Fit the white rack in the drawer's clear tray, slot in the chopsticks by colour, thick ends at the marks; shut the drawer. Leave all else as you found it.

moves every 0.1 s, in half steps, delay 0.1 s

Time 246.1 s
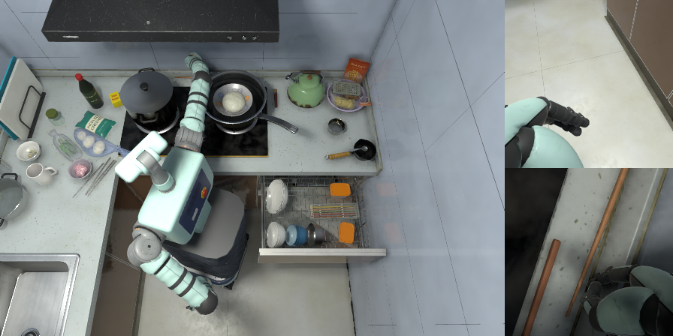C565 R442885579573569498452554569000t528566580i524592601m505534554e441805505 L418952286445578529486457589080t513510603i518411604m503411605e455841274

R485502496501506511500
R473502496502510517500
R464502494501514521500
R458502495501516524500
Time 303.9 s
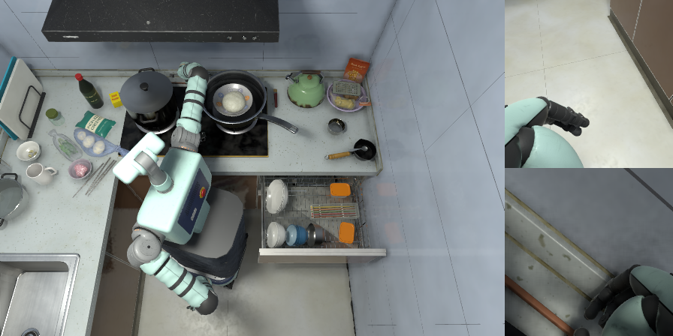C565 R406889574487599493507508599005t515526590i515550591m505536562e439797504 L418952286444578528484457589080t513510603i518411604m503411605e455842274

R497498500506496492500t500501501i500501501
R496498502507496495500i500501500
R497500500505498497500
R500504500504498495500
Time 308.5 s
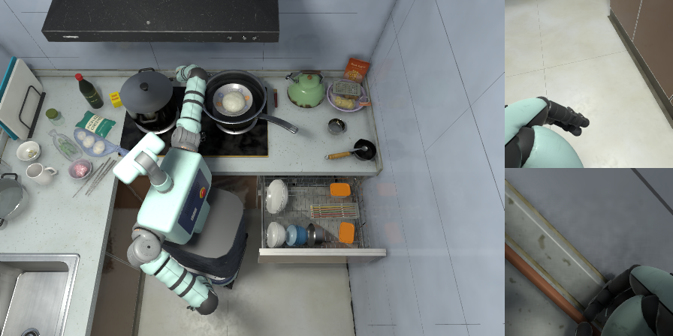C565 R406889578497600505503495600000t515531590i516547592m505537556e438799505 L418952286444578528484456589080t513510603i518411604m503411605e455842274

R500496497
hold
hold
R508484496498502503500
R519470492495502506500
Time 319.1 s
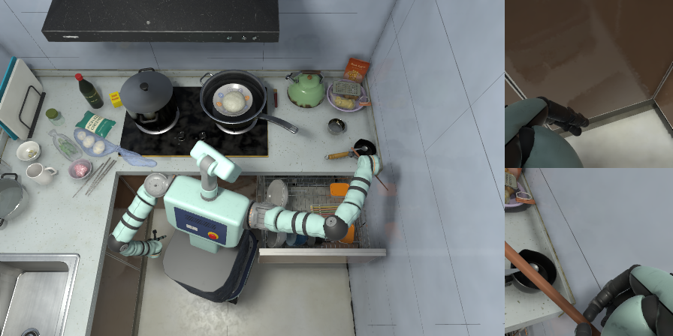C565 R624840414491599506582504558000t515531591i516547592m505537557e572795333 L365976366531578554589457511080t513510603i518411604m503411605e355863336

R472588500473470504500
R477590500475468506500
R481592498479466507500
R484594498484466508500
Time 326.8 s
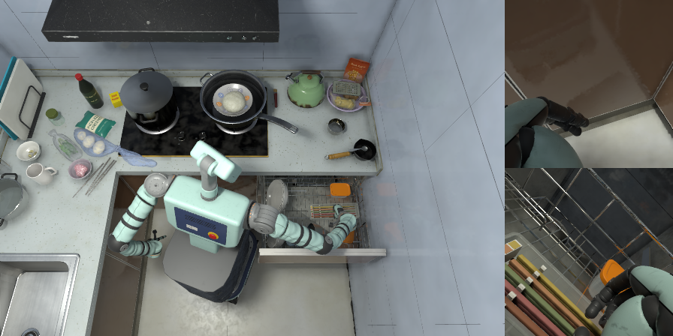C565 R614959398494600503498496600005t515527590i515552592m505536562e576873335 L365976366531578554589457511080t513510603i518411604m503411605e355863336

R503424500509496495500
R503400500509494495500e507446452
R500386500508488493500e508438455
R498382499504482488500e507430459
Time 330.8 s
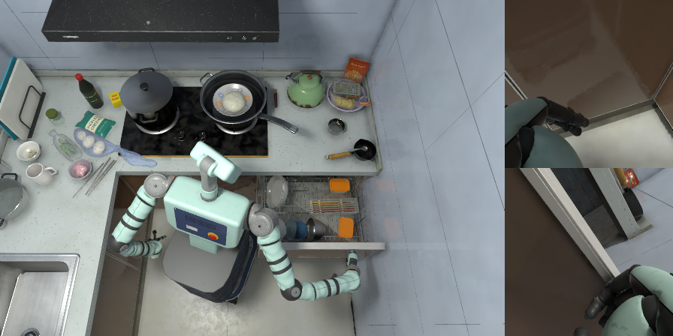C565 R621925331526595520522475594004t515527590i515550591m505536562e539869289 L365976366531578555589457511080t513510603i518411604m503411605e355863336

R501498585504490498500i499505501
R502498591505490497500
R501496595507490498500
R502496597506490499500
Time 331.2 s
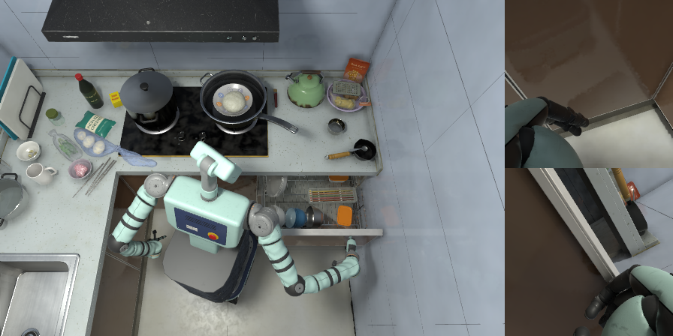C565 R622926349526593526515470594005t515527590i515552592m505537562e543873293 L365976366531578555589457511080t513510603i518411604m503411605e355863336

R502496597504490498500e533512532
R501496598505492497500i500504500e534512535
R501496598507490498500e533516539
R501496598507490498500e535518543
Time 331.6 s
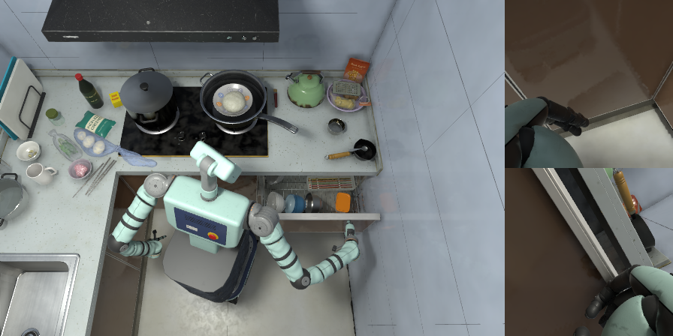C565 R623926370524592532509465593005t515527590i515552591m505537562e550876300 L365976366531578555589457511080t513510603i518411604m503411605e355863336

R502498597506490499500i499503501
R502496597506490499500
R501496595505492497500
R500496592507492498500
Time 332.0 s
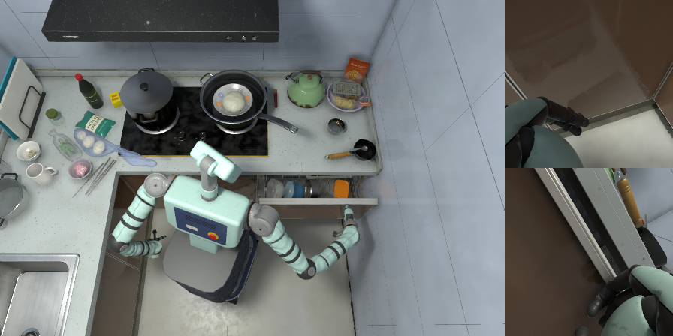C565 R623926390522590538501461592006t515527590i515554592m505537562e557880310 L365976366531578555589457511080t513510603i518411604m503411605e355863336

R500496587506492499500i500501500
R500496580504492498500
R500496574504492498500
R499496566503494500500
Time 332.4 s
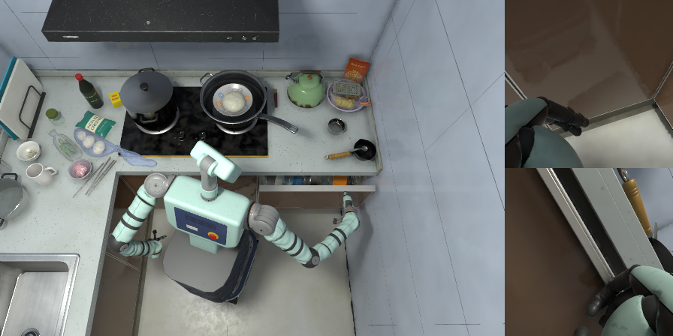C565 R624926409521588543495457590006t515527590i515553592m505537562e562884323 L365976366531578554589457511080t513510603i518411604m503411605e355863336

R499496558503496500500i500501500
R500496551503496500500
R498496544i500500501
R497496539
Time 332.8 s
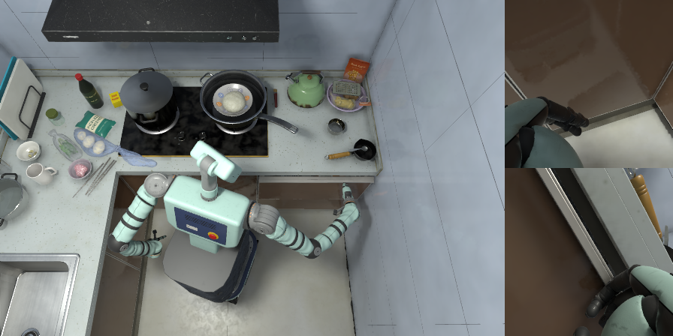C565 R624927421519587546492454589006t515527590i515553592m505537562e565886333 L365976366531578554589457511080t513510603i518411604m503411605e355863336

R498496532
R499496527i500500499
R500496523
R499496517
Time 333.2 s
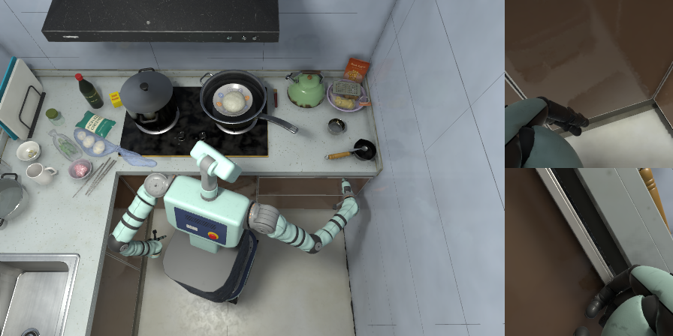C565 R624927428519587546492454589005t515527590i515553592m505537562e567887339 L365976366531578554589457511080t513510603i518411604m503411605e355863336

R497496510
R498496506
hold
hold
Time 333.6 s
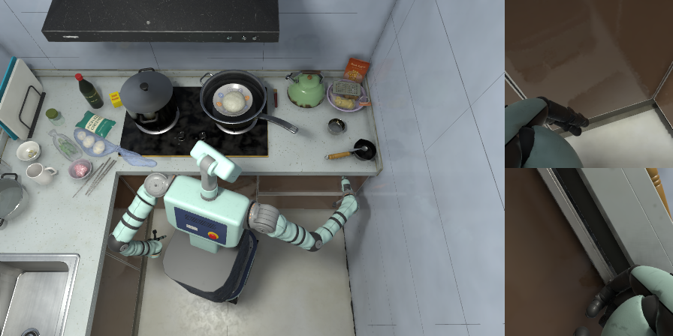C565 R624927430519587546492455589005t515527590i515553591m505537562e567887341 L365976366531578554589457511080t513510603i518411604m503411605e355863336

hold
R498490486t499493500i499506500
R498484470t499488501i499511500
R499478450t497485501i498514500e499486453
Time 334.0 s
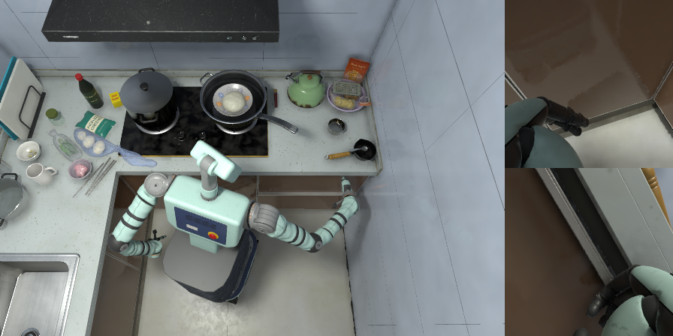C565 R624926428519587546492455589010t514524590i514556592m505537562e567887340 L365976366531578554589457511080t513510603i518411604m503411605e355863336

R498474435
R497472426
R497472423
R498474429t500499499
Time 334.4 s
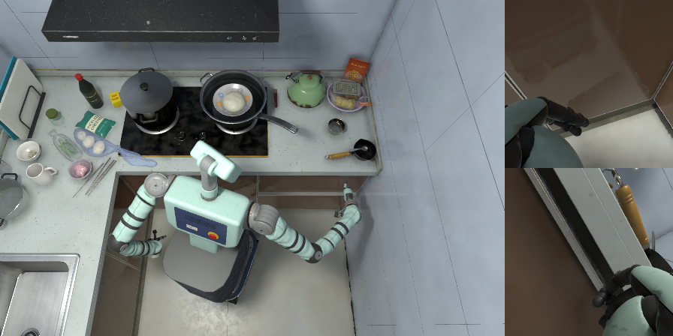C565 R624921413519587546492455589029t512511591i513568592m505537562e566883328 L365976366531578554589457511080t513510603i518411604m503411605e355863336

R499476438
R499480453t501500499
R500486472t501500500
R500492487
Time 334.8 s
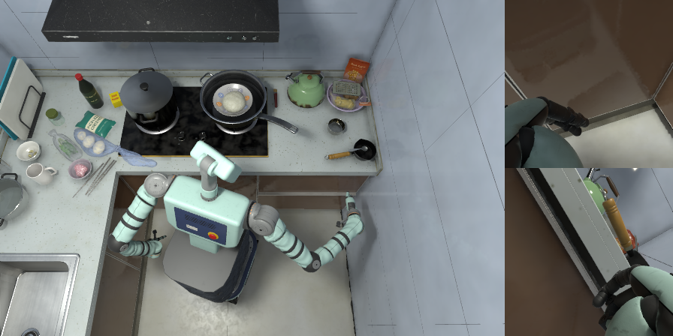C565 R624917401519587546492455589029t512511591i513568591m505537562e563880318 L365976366531578554589457511080t513510603i518411604m503411605e355863336

hold
hold
hold
R497496500
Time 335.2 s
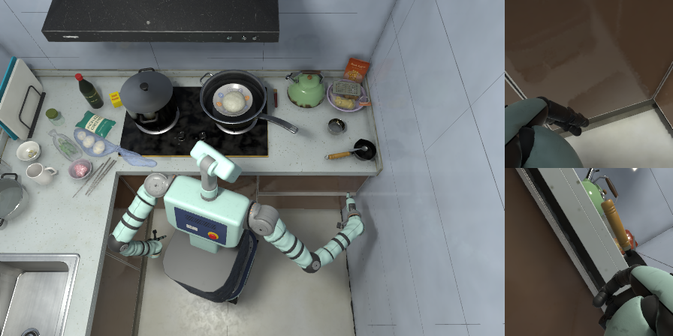C565 R624916400519587546492455589029t513511591i513568591m505537562e562880317 L365976366531578554589457511080t513510603i518411604m503411605e355863336

hold
hold
hold
hold
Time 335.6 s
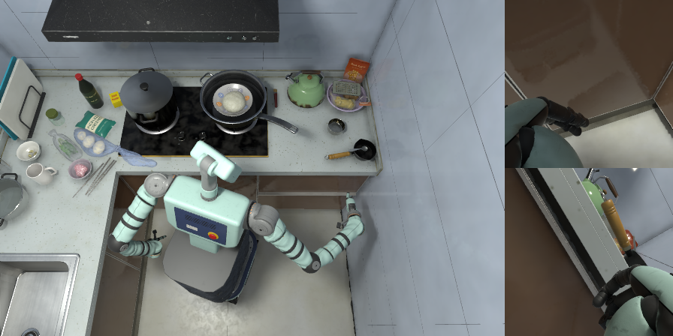C565 R624916400519587546492455589029t513511591i513568591m505537562e562880317 L365976366531578554589457511080t513510603i518411604m503411605e355863336

done
